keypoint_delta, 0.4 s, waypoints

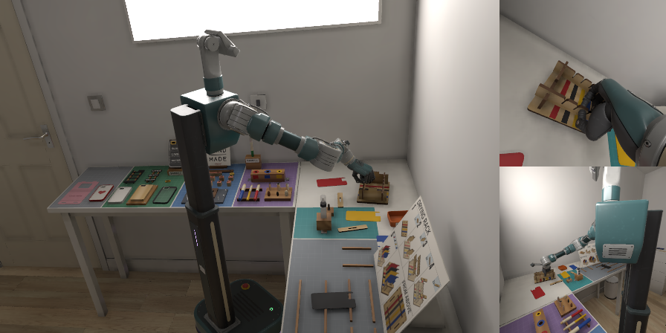R 418 1070 1772, 9 100 0, 92 -8 -38, 0, tips 18 36 106, 19 53 108, 6 45 63, -10 42 56, -22 42 51. Base. Camera 1115, -5 46 89, 99 11 0

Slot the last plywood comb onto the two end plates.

R500504500t502511494i503487491m500500500r500499501l501499501
